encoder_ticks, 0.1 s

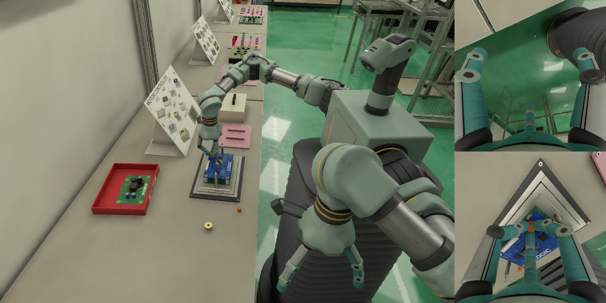R joints 99 46 -107 102 -115 94 25, 499 -259 79, 0 -1 -100, -100 -2 0, 9, tips 0 -11 145, 12 7 146, -11 6 146. L joints 149 77 -113 122 -119 147 -101, 299 397 311, 0 0 -100, 0 -100 0, 142, tips 0 82 147, 71 -41 147, -71 -41 147. Torso joints 357. Base. Camera 492 703 823, -5 -79 -61, -100 5 1
3171,2575,825,3204,744,3112,2329,9,0,-11,145,12,7,146,-11,6,146,3738,2922,767,3432,689,3721,897,142,0,82,147,71,-41,147,-71,-41,147,357,0,0,2048

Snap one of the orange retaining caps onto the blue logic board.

3173,2575,825,3205,744,3114,2328,0,0,-12,145,11,7,146,-10,6,146,3738,2922,767,3432,689,3721,897,142,0,82,147,71,-41,147,-71,-41,147,357,0,0,2048
